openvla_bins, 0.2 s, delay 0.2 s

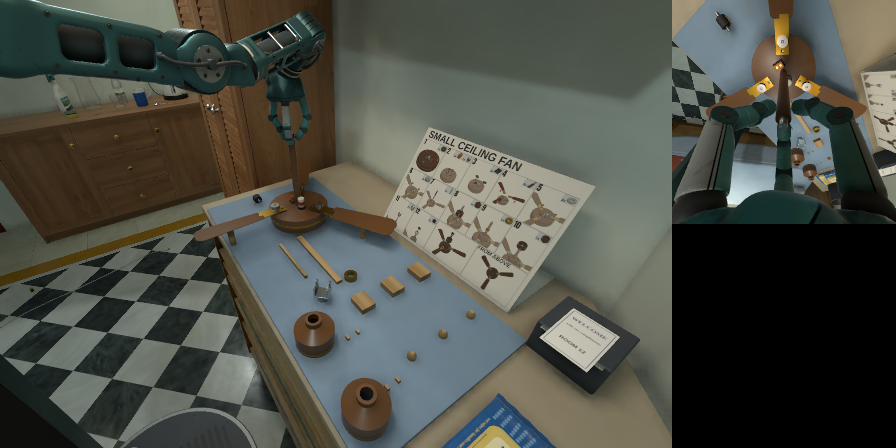R -117 -230 831, 3 81 58, 87 27 -41, 23, tips 0 -20 152, 17 10 152, -17 10 152. Base. Camera 566, -2 -81 -58

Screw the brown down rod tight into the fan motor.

128 128 128 129 150 144 18 128 131 126 125 126 126 132 126 126 128 128 128
